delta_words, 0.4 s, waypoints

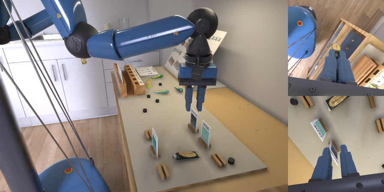R 136 272 495, 0 100 1, -100 0 7, 21. L -366 226 1086, 16 99 6, 81 -17 56, 8. Base. Camera 387, -1 43 90, 100 3 0

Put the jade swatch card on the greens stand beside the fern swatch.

R right 28 down 15 near 42 ccw 16 L right 0 close 8 B500500500
